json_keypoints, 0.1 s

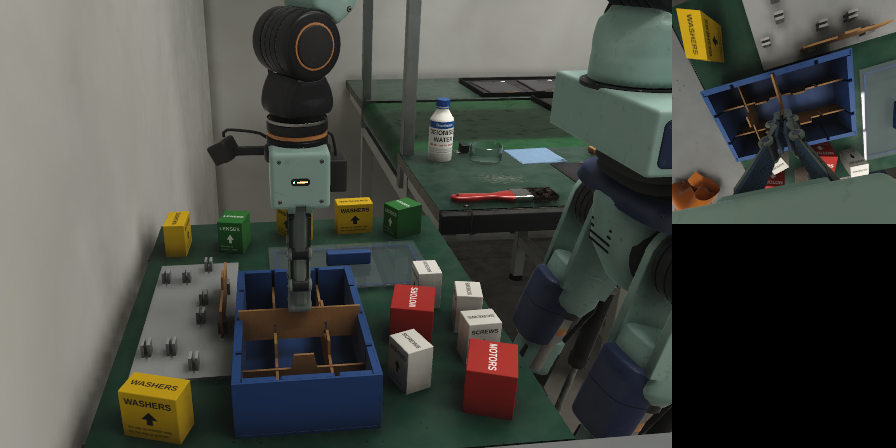R 502 174 859, 1 -1 -100, 1 -100 1, 2. Camera 530 822 1217, -10 -92 -39, -99 11 0
{"arm": {"points": [501.0, 175.6, 978.5, 501.7, 185.3, 858.4, 501.9, 163.5, 858.6]}}

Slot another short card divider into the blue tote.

{"arm": {"points": [501.1, 175.6, 975.1, 502.0, 184.4, 855.0, 502.2, 164.4, 855.2]}}
